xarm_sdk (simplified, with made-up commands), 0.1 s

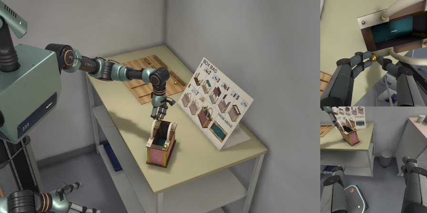R 411 -152 216, 50 71 -50, 82 -58 0, 126, tips 0 -75 146, 12 74 147, -12 74 147. L 432 441 142, 0 -1 -100, -18 -98 1, 11, tips 0 16 145, 12 -12 146, -12 -11 146. Base. Camera 935 -774 1251, -30 73 -62, 92 39 1
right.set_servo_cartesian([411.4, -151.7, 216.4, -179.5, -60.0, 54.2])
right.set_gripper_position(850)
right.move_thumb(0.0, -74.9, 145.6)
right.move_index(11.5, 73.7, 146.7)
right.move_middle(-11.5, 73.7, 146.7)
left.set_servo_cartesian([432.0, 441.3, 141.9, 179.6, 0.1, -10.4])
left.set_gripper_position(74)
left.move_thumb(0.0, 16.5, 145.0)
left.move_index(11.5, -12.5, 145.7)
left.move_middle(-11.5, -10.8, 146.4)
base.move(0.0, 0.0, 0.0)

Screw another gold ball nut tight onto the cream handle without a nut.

right.set_servo_cartesian([411.4, -152.0, 216.3, -179.6, -59.9, 54.3])
right.move_index(11.5, 73.6, 146.8)
right.move_middle(-11.5, 73.6, 146.8)
left.set_servo_cartesian([432.1, 440.8, 141.2, 179.6, 0.1, -10.4])
left.set_gripper_position(0)
left.move_thumb(0.0, -0.4, 137.3)
left.move_index(11.5, 0.9, 140.7)
left.move_middle(-11.5, 1.2, 140.8)
base.move(0.0, 0.1, 0.0)
